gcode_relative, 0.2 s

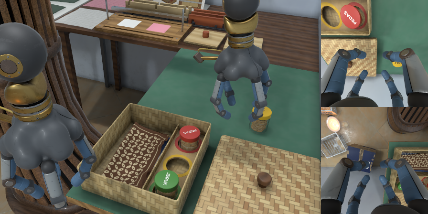R 424 -521 168, 0 1 -100, 75 66 1, 50, tips 0 -35 179, 35 0 179, 0 35 179, -35 0 179. L 731 -123 146, 17 -4 -98, -66 74 -14, 71, tips 0 46 179, 46 0 179, 0 -45 179, -46 0 179. Base. Camera 739 -828 648, -26 76 -60, 95 32 0

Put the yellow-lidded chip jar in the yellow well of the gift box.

T1 G91 G1 X0.0 Y0.0 Z0.0 A0.0 B0.0 C0.0 S49.8
T2 G91 G1 X22.8 Y41.8 Z-0.9 A1.0 B-0.1 C-0.1 S71.7
